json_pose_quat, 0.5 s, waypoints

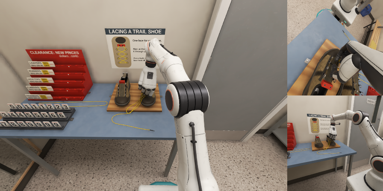R 684 132 101, 45 11 -89, -89 6 -44, 4, tips 25 48 154, 25 86 157, 9 62 105, -14 57 94, -30 56 84. Base. Camera 27 158 587, 78 1 -63, 2 -100 0
{"arm": {"position": [0.684, 0.132, 0.101], "rotation": [0.207, -0.674, 0.699, -0.118], "gripper": 0.004, "thumb": [0.025, 0.048, 0.154], "index": [0.025, 0.086, 0.157], "middle": [0.009, 0.062, 0.105], "ring": [-0.014, 0.057, 0.094], "little": [-0.030, 0.056, 0.084]}, "base": [0.000, 0.000, 0.000]}

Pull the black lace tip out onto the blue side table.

{"arm": {"position": [0.691, 0.129, 0.080], "rotation": [0.139, -0.697, 0.691, -0.132], "index": [0.025, 0.085, 0.156], "middle": [0.009, 0.062, 0.106]}}
